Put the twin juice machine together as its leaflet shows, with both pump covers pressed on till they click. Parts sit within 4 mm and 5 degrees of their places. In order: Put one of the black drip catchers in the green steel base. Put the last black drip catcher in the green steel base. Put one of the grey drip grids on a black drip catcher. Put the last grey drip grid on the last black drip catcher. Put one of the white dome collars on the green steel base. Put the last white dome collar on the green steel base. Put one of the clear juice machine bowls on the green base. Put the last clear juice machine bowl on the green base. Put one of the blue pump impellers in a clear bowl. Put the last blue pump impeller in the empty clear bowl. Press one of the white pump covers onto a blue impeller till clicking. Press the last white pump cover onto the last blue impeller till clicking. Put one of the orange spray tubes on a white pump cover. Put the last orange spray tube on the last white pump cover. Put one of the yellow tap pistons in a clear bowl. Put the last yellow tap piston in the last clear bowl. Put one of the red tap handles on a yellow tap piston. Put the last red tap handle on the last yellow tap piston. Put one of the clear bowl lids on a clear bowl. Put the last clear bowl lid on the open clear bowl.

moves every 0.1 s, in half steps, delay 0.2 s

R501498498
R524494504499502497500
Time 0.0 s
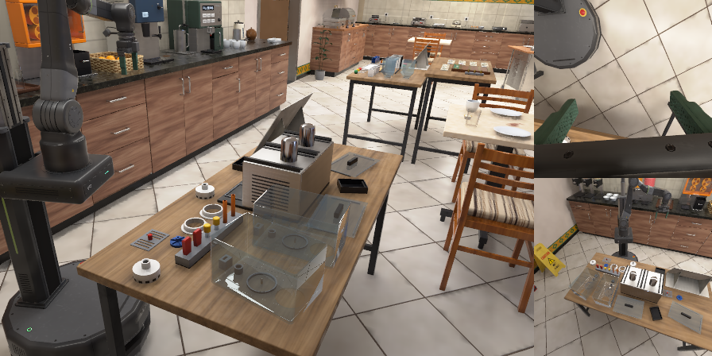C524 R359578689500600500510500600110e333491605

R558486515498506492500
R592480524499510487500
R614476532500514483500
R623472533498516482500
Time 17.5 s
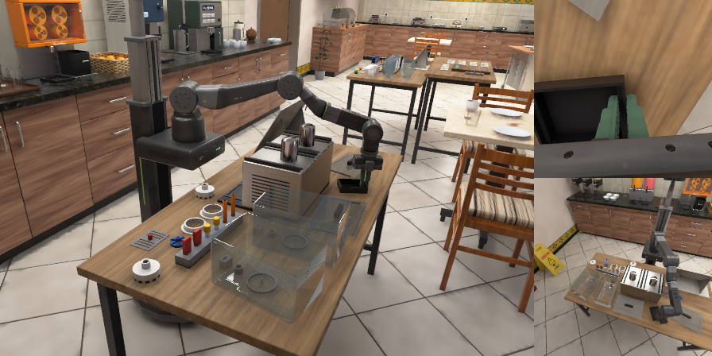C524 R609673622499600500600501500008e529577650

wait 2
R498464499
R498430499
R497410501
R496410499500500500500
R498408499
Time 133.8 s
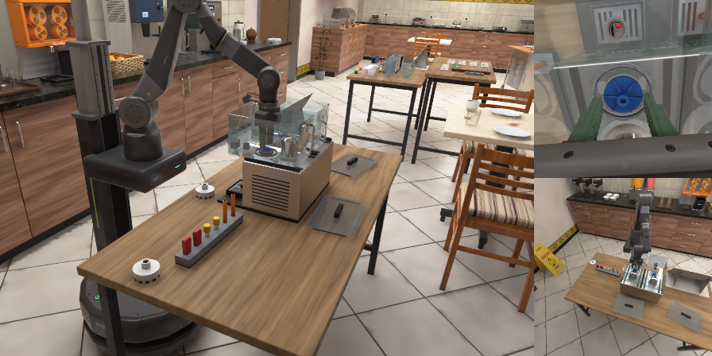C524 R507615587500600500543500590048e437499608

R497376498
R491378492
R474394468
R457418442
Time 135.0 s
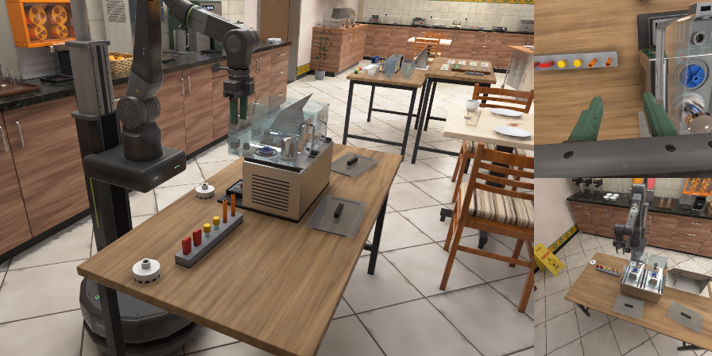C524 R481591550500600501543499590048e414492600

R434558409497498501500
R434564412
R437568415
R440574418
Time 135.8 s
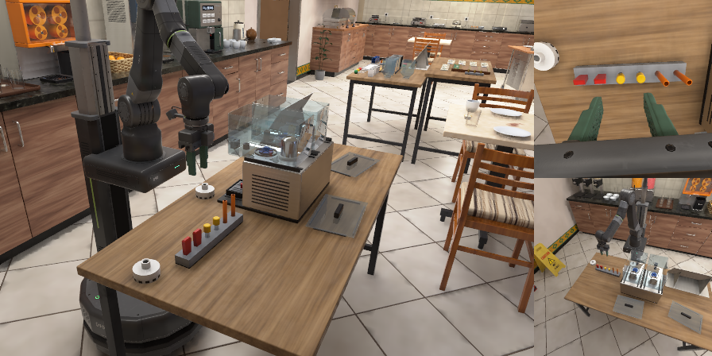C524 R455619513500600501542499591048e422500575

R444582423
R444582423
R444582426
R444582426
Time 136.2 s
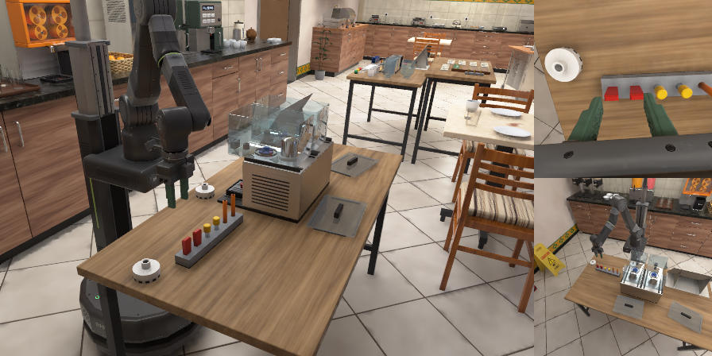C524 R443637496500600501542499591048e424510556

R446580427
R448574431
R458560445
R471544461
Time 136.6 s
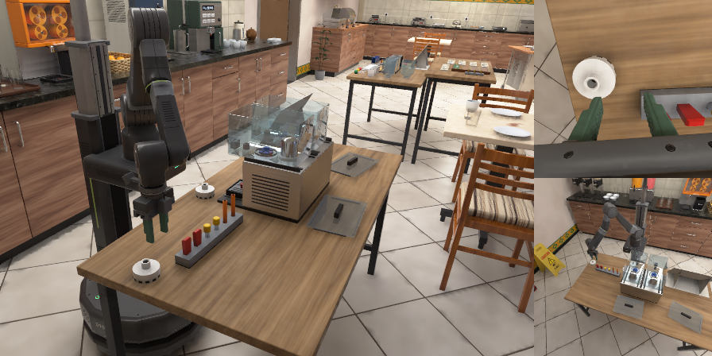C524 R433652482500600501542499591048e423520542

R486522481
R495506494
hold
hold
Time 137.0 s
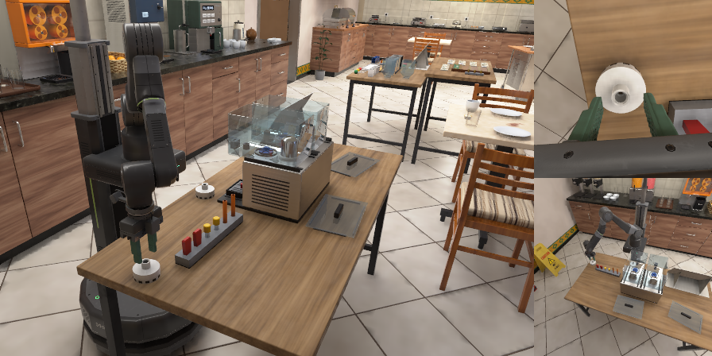C524 R427660474500600500542500591048e421529532

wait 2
R501498506
hold
R501498503
hold
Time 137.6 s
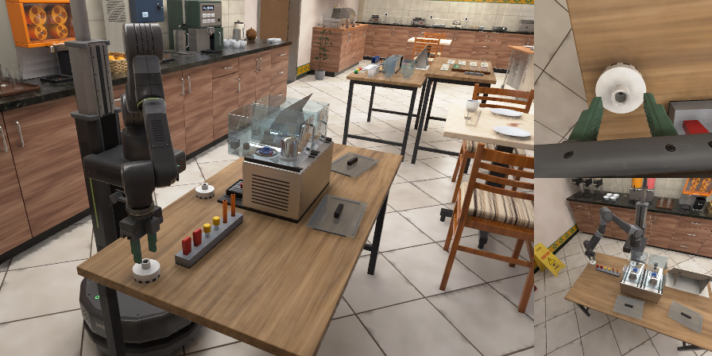C524 R427660475500600500542500591048e422529533

hold
R498516499
R497532498
R497536498
R500528500
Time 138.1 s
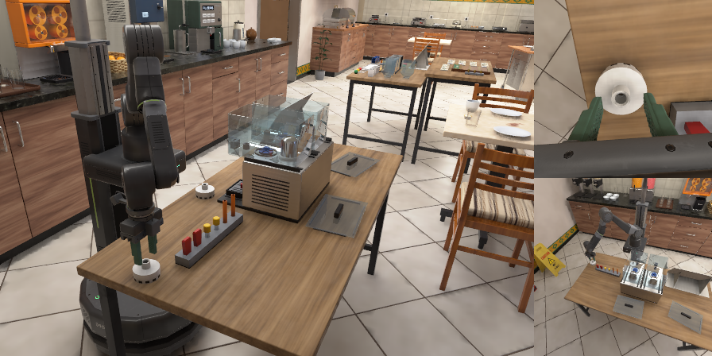C524 R427664474500600500542500591048e422532531

R499516502
R499504502
hold
R501498503500500500460
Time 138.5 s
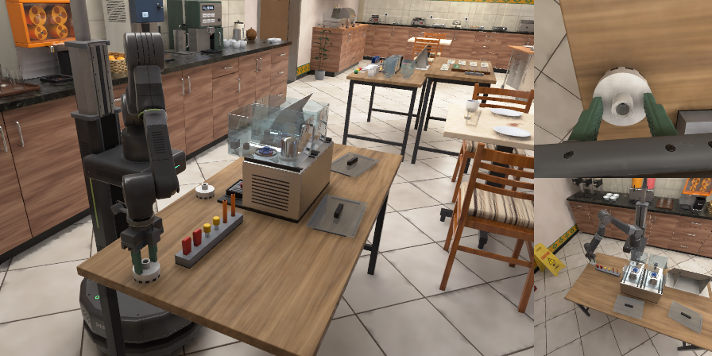C524 R427668474500600500542500591048e423535529

R501498503500500500460
R499498502500500500460
R499498502500500500460
R499498502500500500475
hold
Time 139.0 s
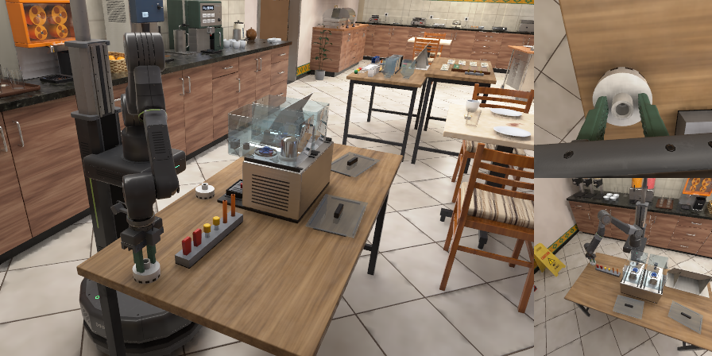C524 R427668474500600500542500591023e423535529

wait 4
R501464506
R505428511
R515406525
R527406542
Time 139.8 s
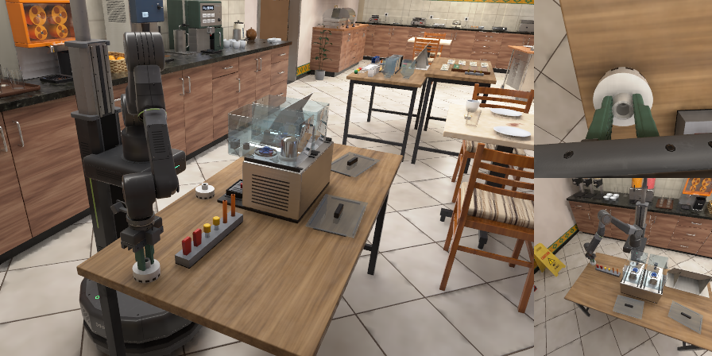C524 R428663474500600500542500591022e422529532

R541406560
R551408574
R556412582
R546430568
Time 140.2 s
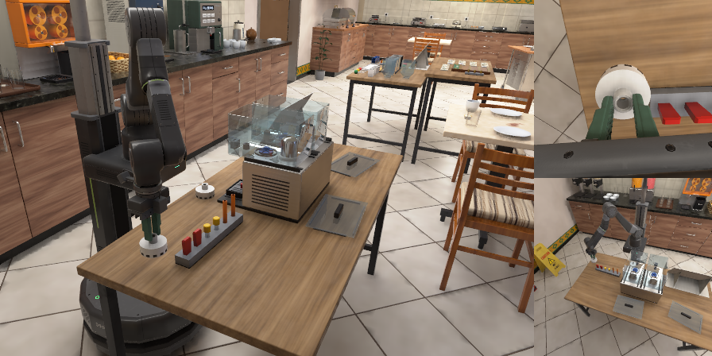C524 R433646482500600500542500591008e422518544

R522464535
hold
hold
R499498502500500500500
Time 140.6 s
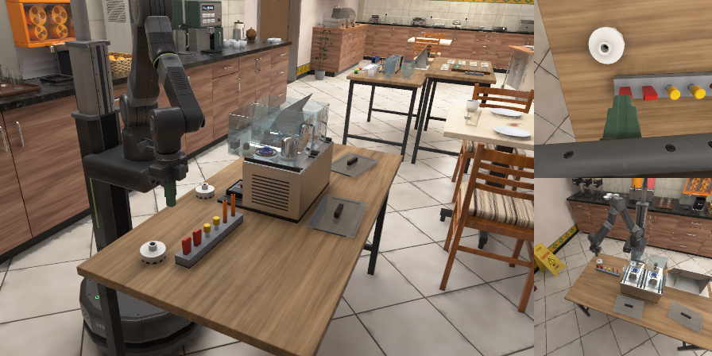C524 R442631495500600499542501591000e422508558

hold
R489520502
R471556497
R454588493
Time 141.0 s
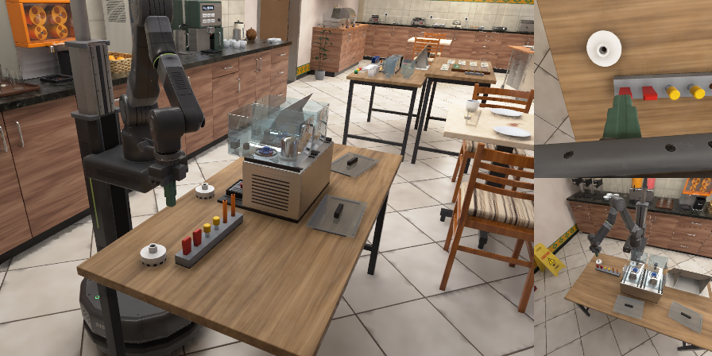C524 R442632495500600500542500591000e422508558

R444604490500500500540
R447598493500500500540
R457576495498500499540
R474544499498500499540
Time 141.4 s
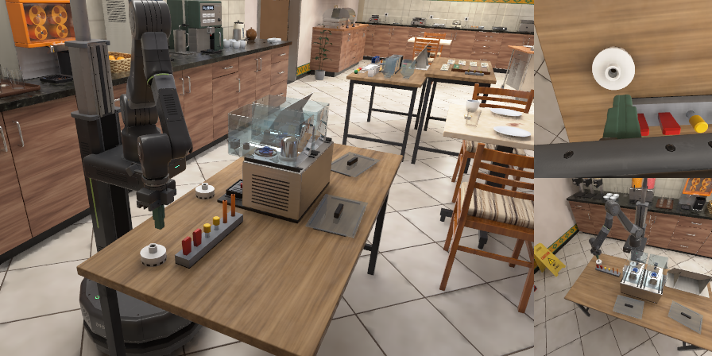C524 R430654492500600501542499591000e423519544

R489516502500500500540
R499502502499500502529
hold
hold
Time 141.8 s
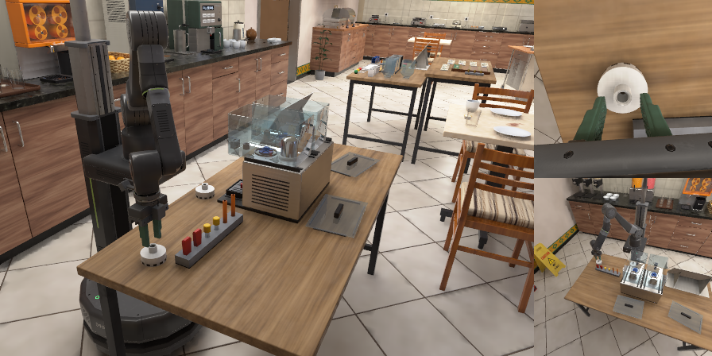C524 R427660492500600500542500591048e423522540

hold
R499516502
R499532502500498500500
R499536502
R499528502
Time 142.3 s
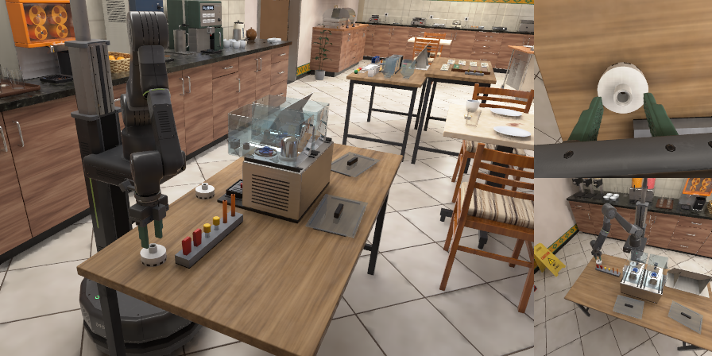C524 R427663492500600500542500591048e424525538

R499516502
hold
hold
R501498503500500500460
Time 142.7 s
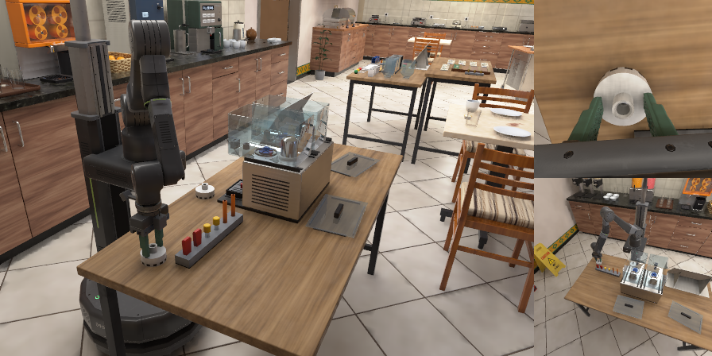C524 R427668492500600500541500591048e425527536

R501498503500500500460
R499498502500500500460
hold
hold
R501498503500500500473
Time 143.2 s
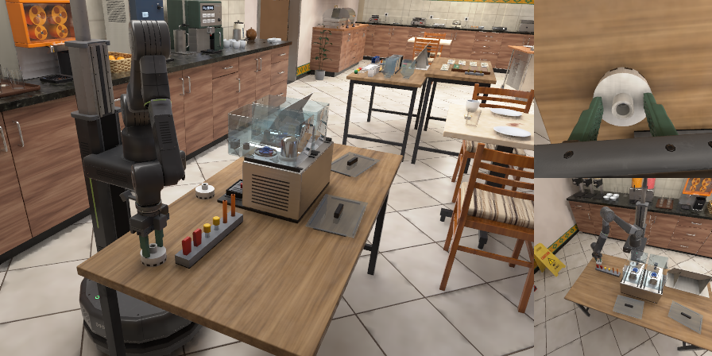C524 R427668492500600500541500591027e425527535

hold
hold
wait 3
R510466517
R525432534
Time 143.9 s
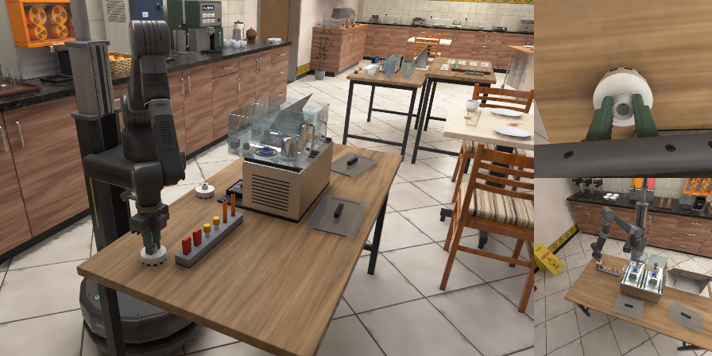C524 R427668492500600500541500591022e425528536

R538408548
R544402557
R547398559
R547398559
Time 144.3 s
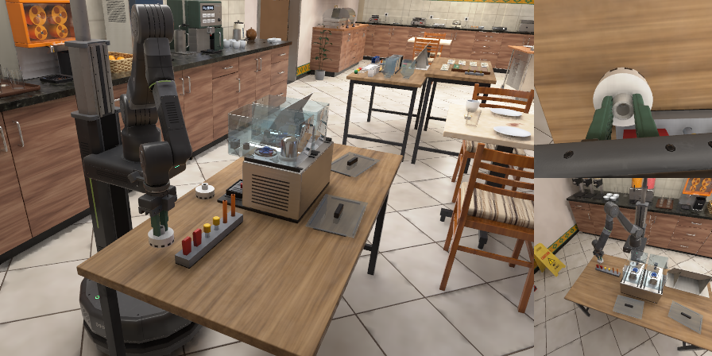C524 R435650501499600500541500591022e425514551

R547400559
R547400559
R548398557
R547398559501502498500
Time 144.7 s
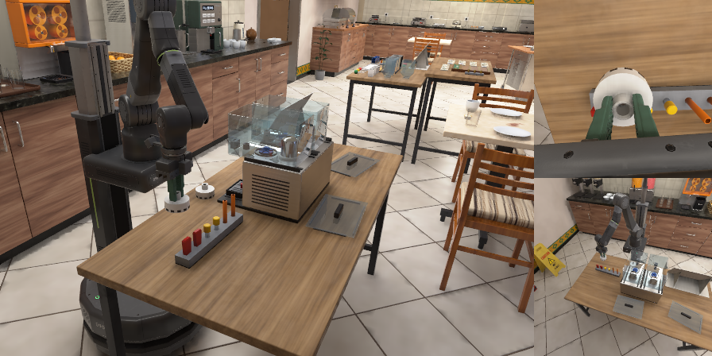C524 R445629513499600500541500591022e421501571

R549398560
R549400560
R550400558
R551402559
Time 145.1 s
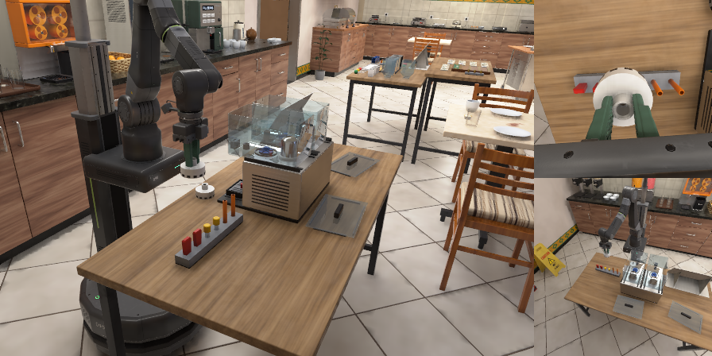C524 R455607526500600500542500591022e414493588

R554408566
R560416572
R566424577
R570434582
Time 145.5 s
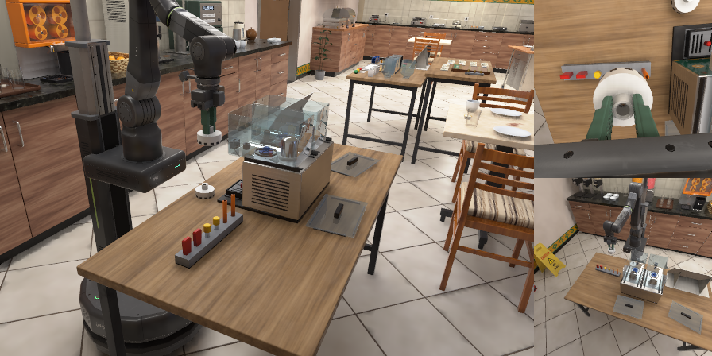C524 R467587540500600500542500591022e407490600

R574448587
R577456589
R578460592
R578464592
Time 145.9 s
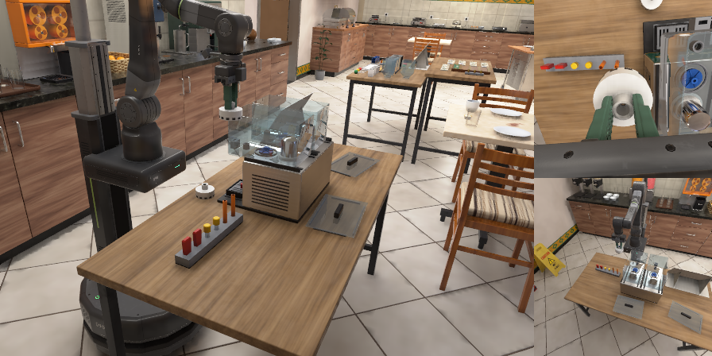C524 R482575558500600500542501591022e407490605

R579474593
R578488592
R567520580
R553552561
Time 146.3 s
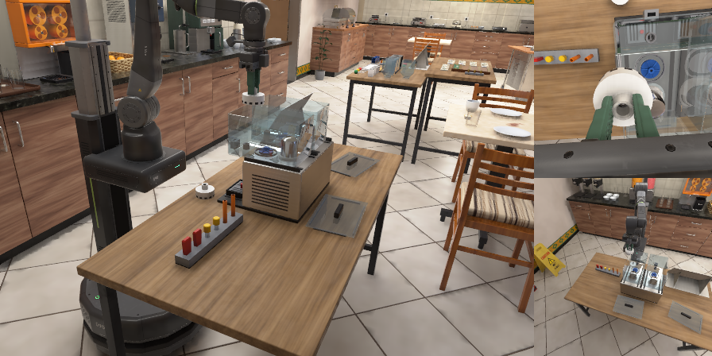C524 R499570578500600500542501591022e413491608

R533576537
R516590518
R504596508
R501596503
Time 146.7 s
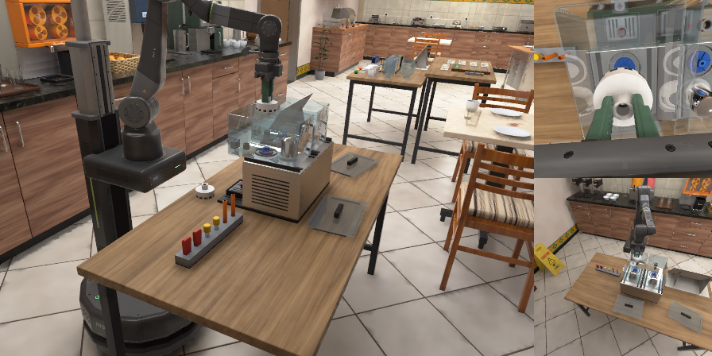C524 R507584588500600500542500591022e423493609

R498592499
R498588499
R498568499
R497546501
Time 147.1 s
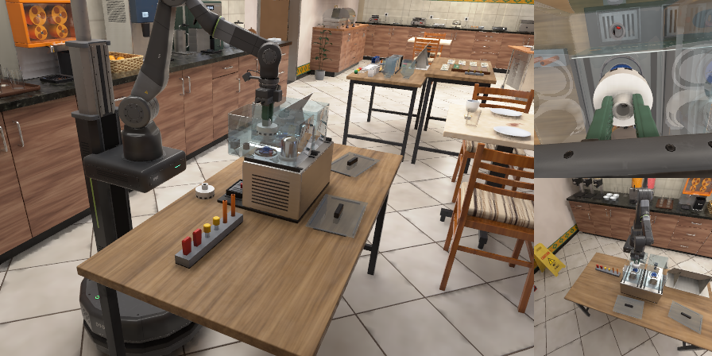C524 R507605588500600500542500591022e432497609

R497520501
hold
hold
hold
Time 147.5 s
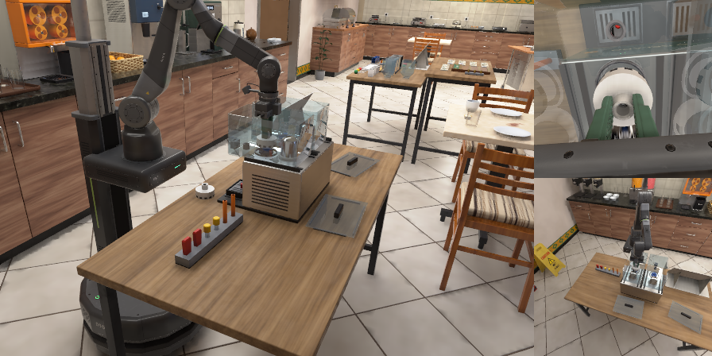C524 R507611588500600500542500591022e435498608

hold
R497500498
R495500497
hold
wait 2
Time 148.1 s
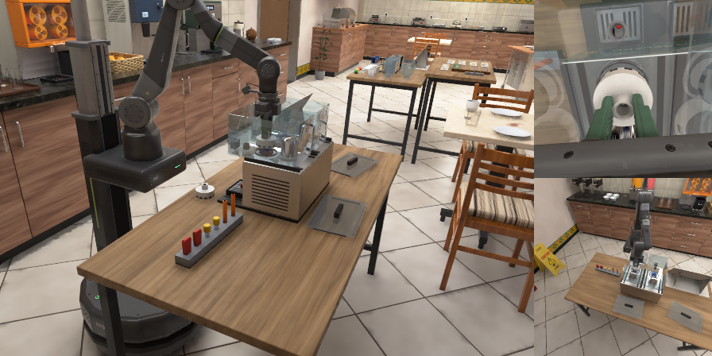C524 R507611588500600500542500591022e435498608

R497500501
R497504501
R498508499
R498510499
R498510499
R499510502
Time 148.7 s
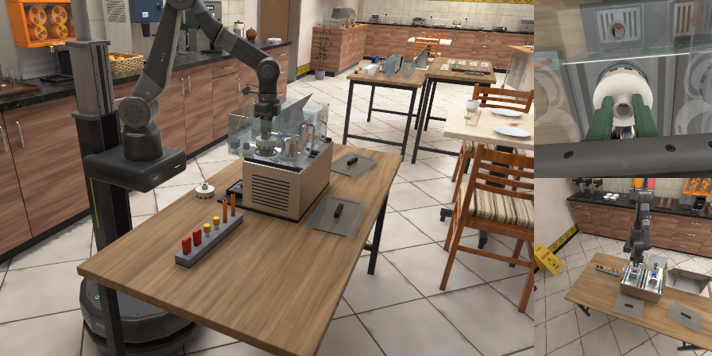C524 R507613588500600500542500591022e435498608

R497510501
R497510501
R498510499
R498510499
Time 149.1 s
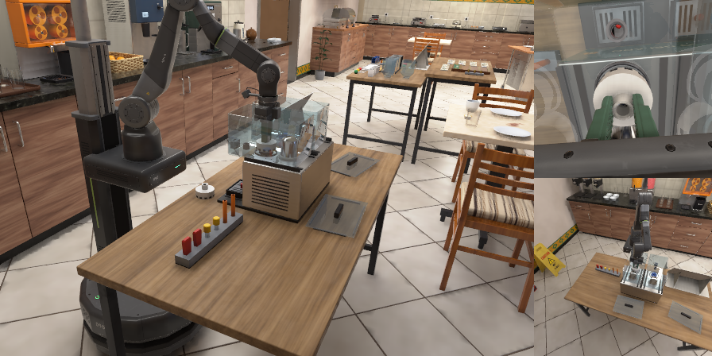C524 R507615588500600500542500591022e437499608

R497510501
R497510501
R497508501
hold
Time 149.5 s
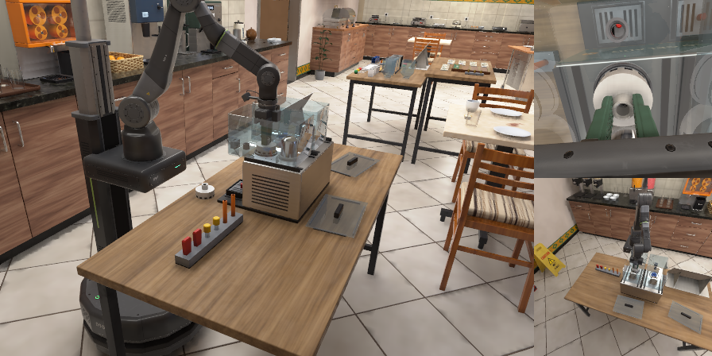C524 R507618588500600500542500591022e439500608

R497498501
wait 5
R498504499
R498510499
R497516501
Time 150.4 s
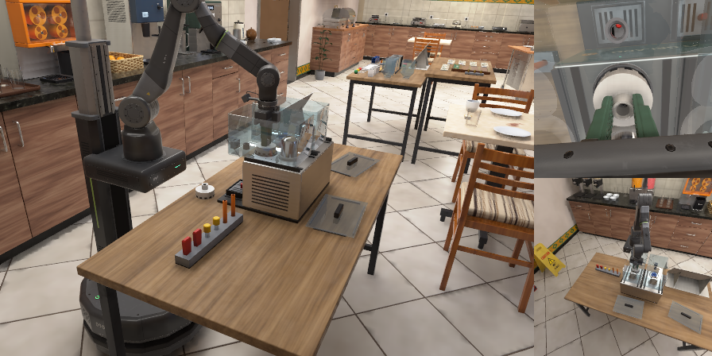C524 R507618587500600500542500591022e439500608

R497520501
hold
hold
R497512501
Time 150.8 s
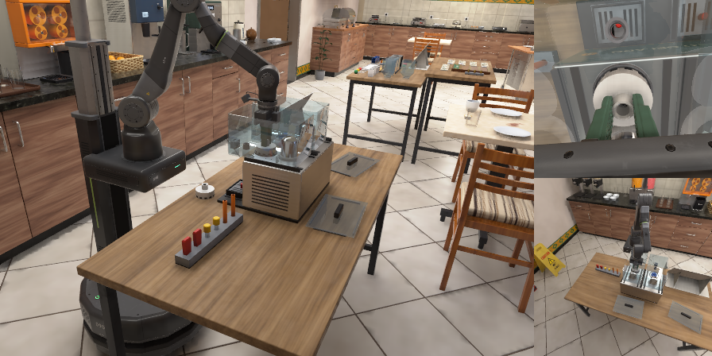C524 R507619587500600500542500591022e439500608

R497508501
R497504501
R497500501
hold
hold
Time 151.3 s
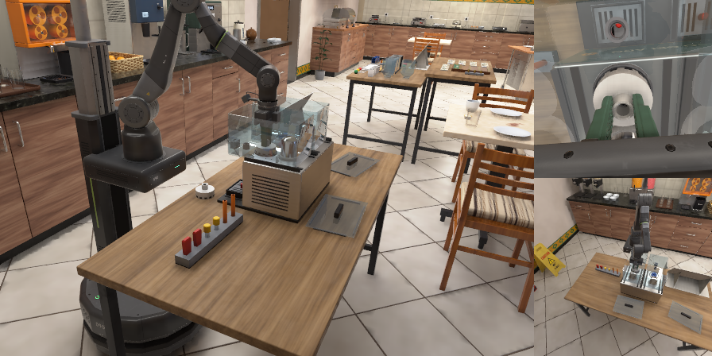C524 R507619587500600500542500591022e439500608

R497500501499502502514
hold
R497500501500500500500
hold
hold
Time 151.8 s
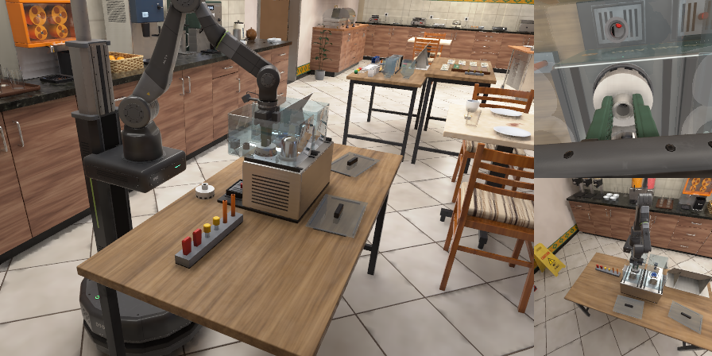C524 R507619587500600500543500590030e439500608

hold
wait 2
R497460501500500500512
R490420500500496500500
R465396505501486503500
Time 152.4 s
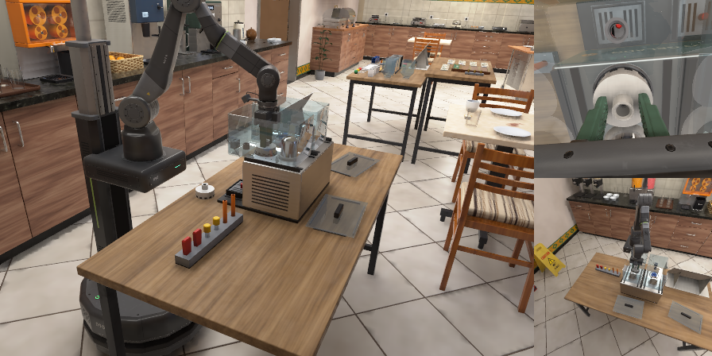C524 R507616588500600500543500590036e437499608

R442392511503478507500
R425392514503472509500
R413400513504466512500
R399416516503460514500
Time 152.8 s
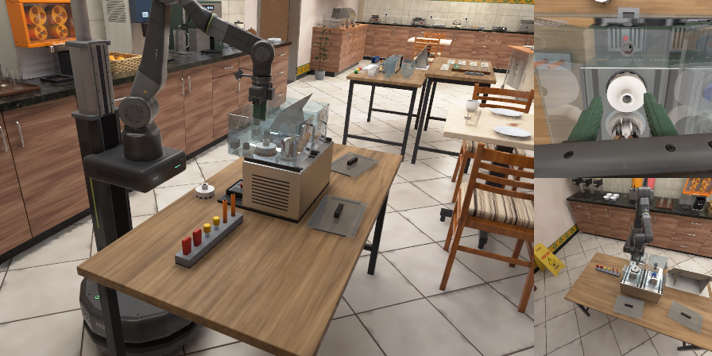C524 R496593589496600501529500596048e419492609

R388440518503456514500
R381488518501454516500
R384538518499454516500
R398576515497460515500
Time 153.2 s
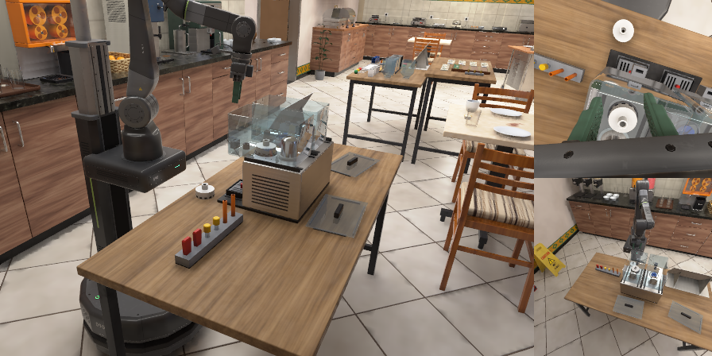C524 R476580593488599500502500600048e402489611

R413598513498466513500
R433612510499474509500
R451620505498480506500
R469626503499488504500
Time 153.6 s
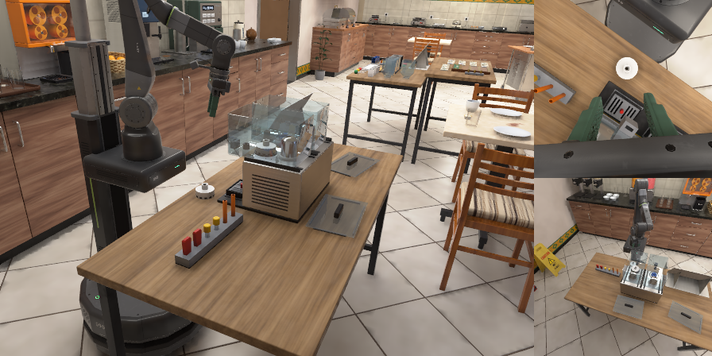C524 R454601596479598493472500596048e394488611

R483628503501494503500
R493630503
R497630501
R500626500
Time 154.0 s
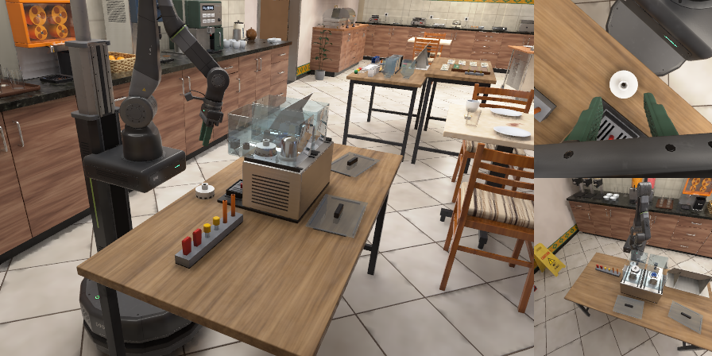C524 R450629596477597492466500594048e419492614

R500620500
R498598499
R498570499
R500536500
